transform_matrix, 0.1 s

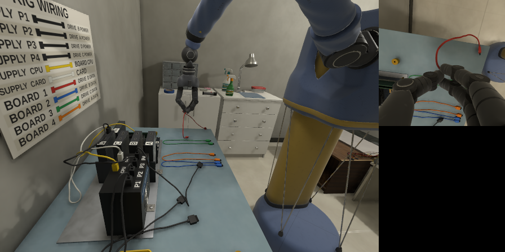R -63 -840 950, 0 1 -100, -13 99 1, 0, tips 0 -7 177, 15 6 178, -15 4 178. Base. Camera 787 -902 1231, -91 9 -41, 7 100 7
matrix: -0.992 -0.126 0.003 -0.063 -0.126 0.992 0.009 -0.840 -0.005 0.009 -1.000 0.950; gripper: 0.000; thumb: 0.000 -0.007 0.177; index: 0.015 0.006 0.178; middle: -0.015 0.004 0.178
base: 0.000 0.000 0.000

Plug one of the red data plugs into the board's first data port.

matrix: -0.992 -0.126 0.002 -0.063 -0.126 0.992 0.001 -0.864 -0.002 0.001 -1.000 0.920; thumb: 0.000 0.007 0.170; index: 0.015 -0.005 0.173; middle: -0.015 -0.006 0.173
